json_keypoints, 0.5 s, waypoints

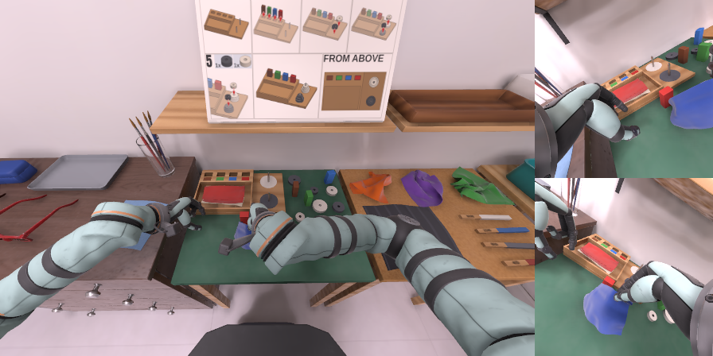R 392 44 140, 4 28 -96, 100 -1 4, 0, tips 13 38 105, 13 49 106, 5 38 55. L 423 186 120, 0 -38 -93, -100 -1 0, 20, tips 13 -17 104, 13 -61 106, 5 -37 62. Base. Head 0 37. Camera 179 1 567, 66 0 -75, 0 -100 0
{"right": {"points": [386.6, 9.5, 254.5, 381.9, 43.6, 139.1, 401.9, 43.5, 140.0], "thumb": [12.9, 37.9, 105.1], "index": [13.1, 48.7, 106.1], "middle": [5.4, 37.8, 55.1]}, "left": {"points": [422.2, 231.4, 231.2, 402.8, 186.2, 119.9, 442.3, 186.6, 119.9], "thumb": [12.9, -16.9, 104.1], "index": [12.6, -61.5, 105.6], "middle": [5.0, -36.6, 62.3]}, "base": [0.0, 0.0, 0.000], "head": [-0.002, 0.650]}

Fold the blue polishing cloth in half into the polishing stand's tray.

{"right": {"points": [384.0, -40.5, 212.4, 374.6, -0.8, 99.1, 394.6, -0.7, 99.2], "thumb": [13.1, 47.1, 102.1], "index": [14.5, 41.0, 103.0], "middle": [5.4, 37.7, 55.3]}, "left": {"points": [418.7, 191.6, 223.7, 399.1, 146.3, 112.5, 438.7, 146.6, 112.5], "thumb": [12.7, -17.0, 104.1], "index": [12.6, -61.1, 105.7], "middle": [5.0, -36.1, 62.1]}, "base": [0.0, -0.1, 0.000]}
